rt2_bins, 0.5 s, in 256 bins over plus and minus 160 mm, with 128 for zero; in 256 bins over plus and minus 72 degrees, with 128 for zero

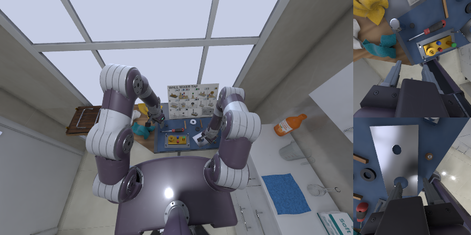R 329 -261 52, 1 0 -100, -82 -57 -1, 56. L 409 83 233, 0 1 -100, -61 -79 -1, 56. Base. Camera 12 -6 920, 53 -5 -84, -9 -100 0

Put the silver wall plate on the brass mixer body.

0 140 97 136 127 128 200 102 114 36 90 128 128 71 103 128 128 128
